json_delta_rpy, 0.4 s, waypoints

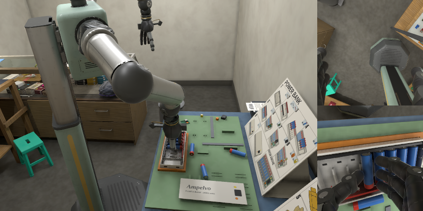R 308 -323 43, 13 23 -96, 45 85 27, 18, tips 0 -19 145, 23 17 147, 0 17 147, -23 17 147. L 414 298 302, 0 0 -100, 0 -100 0, 126, tips 0 76 145, 23 -74 147, 0 -74 147, -23 -74 147. Base. Camera 0 -1123 735, 26 83 -50, 94 -34 -7

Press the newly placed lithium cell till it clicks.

{"right": {"position": {"x": 7.2, "y": 14.2, "z": 13.5}, "rotation": {"roll": -0.3, "pitch": 0.5, "yaw": -0.5}, "grip": 0.19, "thumb": {"thumb_x": 0.0, "thumb_y": -3.4, "thumb_z": -0.5}, "index": {"index_x": 0.0, "index_y": 3.0, "index_z": 0.0}, "middle": {"middle_x": 0.0, "middle_y": 3.2, "middle_z": 0.0}, "ring": {"ring_x": 0.0, "ring_y": 4.2, "ring_z": 0.0}}, "left": {"position": {"x": -0.1, "y": 0.1, "z": 0.0}}, "base": {"forward": 0.0, "left": 0.1, "turn_left": 0.0}}
